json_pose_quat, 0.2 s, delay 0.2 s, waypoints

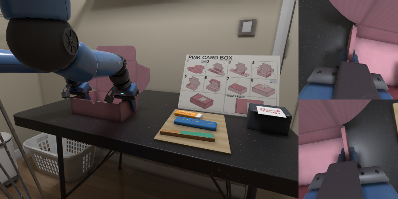R 510 -149 34, 51 -1 -86, 1 -100 1, 15. L 507 91 26, 49 0 -87, 1 -100 0, 13. Base. Camera -117 -476 259, 90 35 -26, 36 -93 1
{"right": {"position": [0.510, -0.149, 0.034], "rotation": [0.006, 0.965, 0.005, 0.264], "gripper": 0.015}, "left": {"position": [0.507, 0.091, 0.026], "rotation": [0.001, -0.968, -0.003, -0.252], "gripper": 0.013}, "base": [0.000, 0.000, 0.000]}

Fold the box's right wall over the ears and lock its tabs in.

{"right": {"position": [0.509, -0.153, 0.011], "rotation": [0.046, 0.965, 0.013, 0.259], "gripper": 0.011}, "left": {"position": [0.509, 0.092, 0.024], "rotation": [0.003, -0.967, -0.003, -0.256], "gripper": 0.010}}
